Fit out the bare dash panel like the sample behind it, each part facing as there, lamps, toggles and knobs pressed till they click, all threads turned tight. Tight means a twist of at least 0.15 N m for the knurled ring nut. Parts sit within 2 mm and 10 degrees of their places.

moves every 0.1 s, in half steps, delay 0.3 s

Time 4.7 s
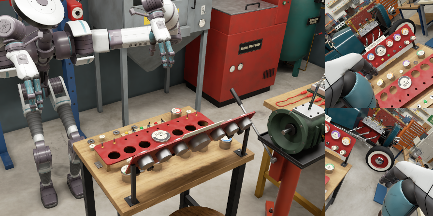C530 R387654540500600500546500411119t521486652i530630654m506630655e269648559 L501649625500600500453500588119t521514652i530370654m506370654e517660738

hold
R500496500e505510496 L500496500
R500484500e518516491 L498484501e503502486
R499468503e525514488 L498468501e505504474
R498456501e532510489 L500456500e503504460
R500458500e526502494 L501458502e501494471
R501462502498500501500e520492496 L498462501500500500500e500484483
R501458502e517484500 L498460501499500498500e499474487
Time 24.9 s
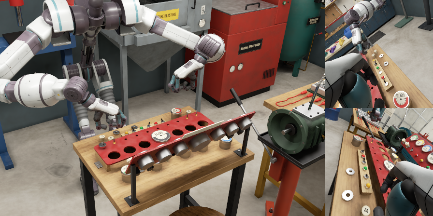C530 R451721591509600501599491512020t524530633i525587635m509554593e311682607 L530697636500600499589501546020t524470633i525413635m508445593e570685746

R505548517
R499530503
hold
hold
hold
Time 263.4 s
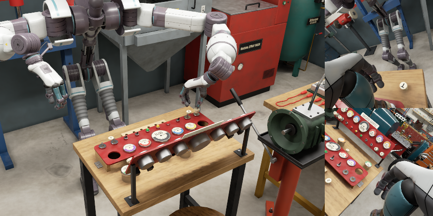C530 R397676569501600500573499432035t521530653i533586655m509586654e272638630 L543710632497600501592503461030t522467653i534417655m509417655e576643725

L500528500
L500534500
L500538500t498501500
L501538502
L501536502
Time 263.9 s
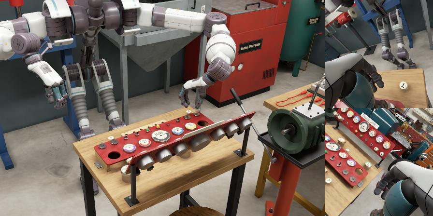C530 R397675569501600499573499432035t521530653i533586655m509586654e272638630 L543712632499600500592501461029t523467653i534417655m509417655e576644725

L503524501t497501501
L502512499
L502498499e500498500
L500488500e500492500
L500486500t497502501
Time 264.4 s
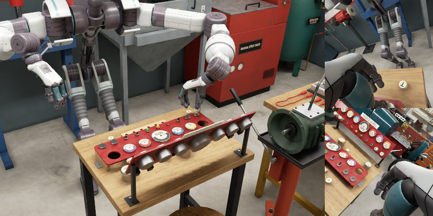C530 R397676569501600500573499432035t521530653i533586655m509586654e272638630 L543712632500600500592500461029t522467653i534417655m509417655e576644725

Lt501500500
hold
hold
L497492514500502500500t501501500i500499500m500499500
L494488533499504498500t500502500i500498500m500497500
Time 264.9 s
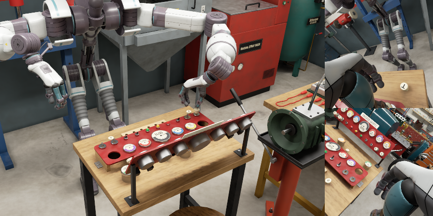C530 R397675569501600500573499432035t521530653i533586655m509586654e272638630 L542710632497600501592503461030t520468654i534417655m509417655e576643725

L492504555497506497500
L490532566497508497500
L493558557499508498500e506512543
L495568536
L496562517500502500500
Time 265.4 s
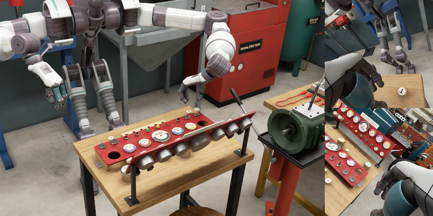C530 R397676568501600500573499432035t521530653i533586655m509586654e272638630 L541710640499600500591501458034t521469653i534415655m509414655e578644734

L499546507500502500500
L499524503
hold
hold
hold
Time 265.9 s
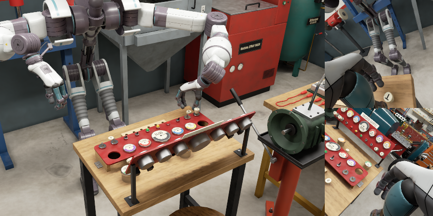C530 R397676568501600500573499432035t521530653i533586655m509586654e272638630 L540724647500600499589500455034t521469653i534415655m509414655e578647737

hold
L504510505
L506520510
L506528510
L505528507
L503524503e500502500
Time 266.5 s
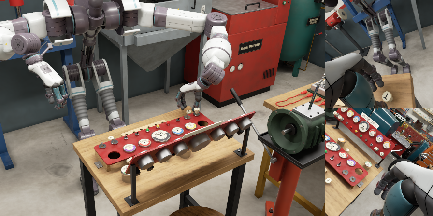C530 R397676568501600500573499432035t521530653i533586655m509586654e272638630 L541726648500600499589500454034t521469653i534415655m509414655e578648738

L500516500
L500508500
L500502500
hold
hold
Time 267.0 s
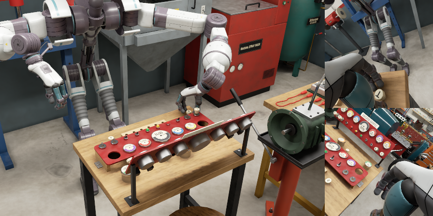C530 R397676568501600500573499432035t521530653i533586655m509586654e272638630 L541732649500600499589500454034t521469653i534415655m509414655e578649738

Lt500495500i500504500m500504500
Lt500494500i500505500m500506500
Lt500494500i500506500m500506500
Lt500495500i500506500m500506500
Lt500495500i500506500m500506500
Lt500498500i500506500m500506500
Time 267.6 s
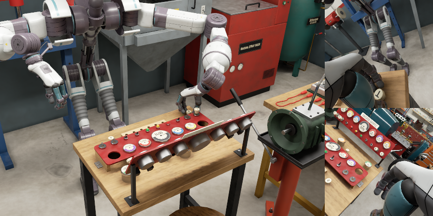C530 R397676568501600500573499432035t521530653i533586655m509586654e272638630 L541732649500600499589500454027t521466653i534418655m509417655e578649738

Lt500497499i500502499m500502499
Lt501491497i499503498m500503498
Lt502485496i499505498m499505497
Lt502484496i499506498
L500488500i499507498m500506497
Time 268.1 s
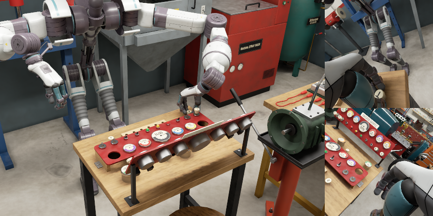C530 R397676569501600500573499432035t521530653i533586655m509586654e272638630 L541732649500600499589500454019t521463654i534424655m509424655e578649738

L500466500t501487496i499508498
L499440492500496500500
L496418478500490500500e501470493
L490416454502478499500e500468483
L487426425502464499500e496474469
